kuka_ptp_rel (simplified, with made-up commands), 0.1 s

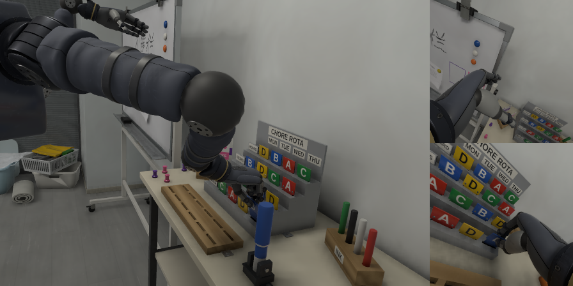R joints 49 80 -88 117 -3 -67 113, 476 -460 93, 31 -21 -93, 75 -54 38, 0, tips 15 40 124, 23 52 126, 7 54 125, -10 43 56, -22 42 51. L joints 62 23 -12 111 52 -87 72, 581 111 538, 25 -83 -49, -97 -20 -15, 96, tips 15 12 123, 21 -106 124, 4 -106 125, -13 -107 122, -28 -104 102. Torso joints 749. Base. Camera -267 -816 468, 81 53 -26, 56 -82 7

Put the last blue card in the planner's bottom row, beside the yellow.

R: PTP_REL {A1 -0.36, A2 -0.43, A3 -0.09, A4 -0.71, A5 -0.41, A6 0.24, A7 0.39}
L: PTP_REL {A1 -0.02, A2 0.00, A3 0.01, A4 -0.10, A5 0.01, A6 0.06, A7 -0.07}
